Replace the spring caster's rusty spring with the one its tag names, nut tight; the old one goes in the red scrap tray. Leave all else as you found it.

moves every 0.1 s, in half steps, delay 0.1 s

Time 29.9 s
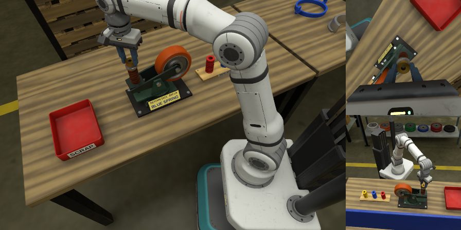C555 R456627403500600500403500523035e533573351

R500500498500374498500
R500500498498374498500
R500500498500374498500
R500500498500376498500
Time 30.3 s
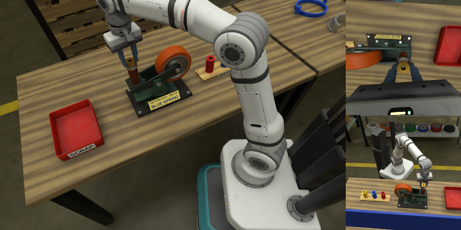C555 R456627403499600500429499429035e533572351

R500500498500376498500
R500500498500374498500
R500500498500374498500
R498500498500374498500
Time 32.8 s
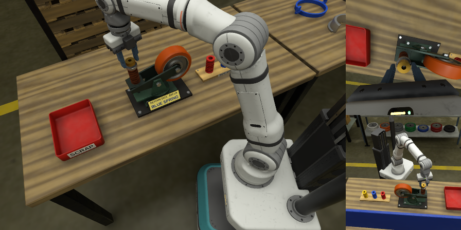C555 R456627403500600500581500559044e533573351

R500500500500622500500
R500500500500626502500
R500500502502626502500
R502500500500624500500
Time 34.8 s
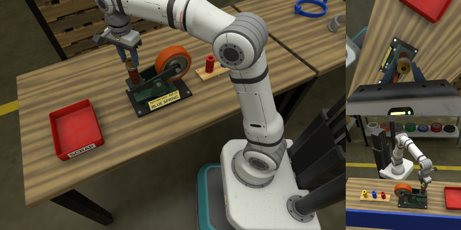C555 R456627403500600500429500571044e532573351

R500500500500584502482
R502498498500542500500
R500500500
hold
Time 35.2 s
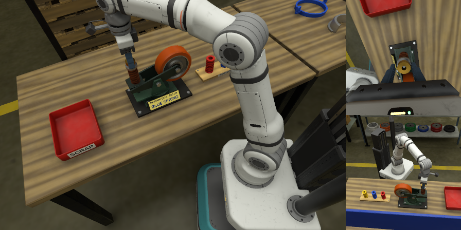C555 R456627403500600500470500595042e533573351

hold
hold
R500500498500476500500
R500500498500438500500
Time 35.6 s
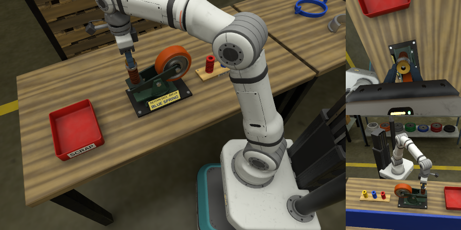C555 R456627403500600500470500596035e533573351

R500500498500404500500
R500500498500384500500
R500500498500376500500
R500500498500372498500
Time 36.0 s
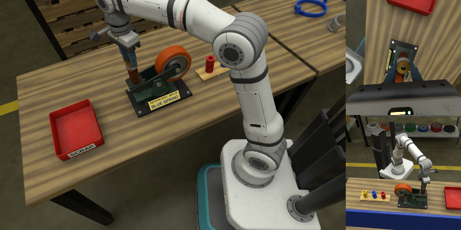C555 R456627403500600500422500563035e533573351

R500500498500372498500
R500500498498372498500
R500500496498374498500
R500500498500374498500
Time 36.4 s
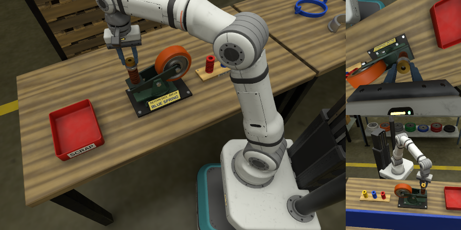C555 R456627403500600500402500478035e533573351

R500500498500372498500
R500500498500372498500
R500500498500374498500
R500500498500374498500
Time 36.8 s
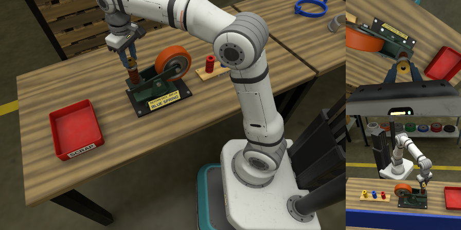C555 R456627403499600500456500410035e533573351

R500500498500374498500
R500500498500372498500
R500500498500372498500
R500500498500374498500
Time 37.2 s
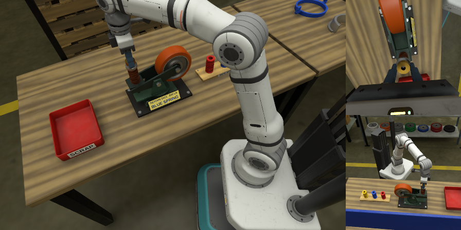C555 R456626403500600500543500410035e533573351

R500500498500374500500
R500500498500372500500
R500500498500372498500
R500500498498374498500
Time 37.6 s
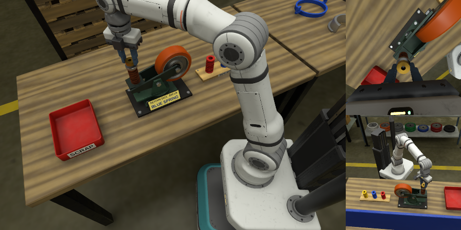C555 R456626403499600500599501488035e533573351

R500500498498378498500
R500500498500386498500
R500500498500416498500
R500500498500458498500
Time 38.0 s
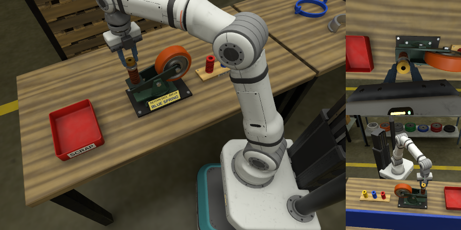C555 R456626403500600500581500559035e533573351

hold
hold
R500500498500500500510
R500500498500500500509
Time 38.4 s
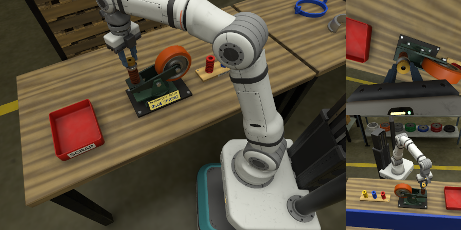C555 R456626403500600500568500573035e533573351

hold
R500500498
R500500500500508500500
R500500500500542500500
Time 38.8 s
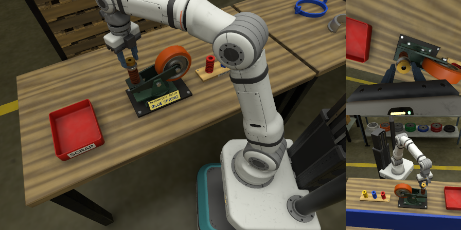C555 R456626403500600500568500573044e533573351

R500500500500580500500
R502498500500608500500
R500498500500620500500
R500500500502624500500
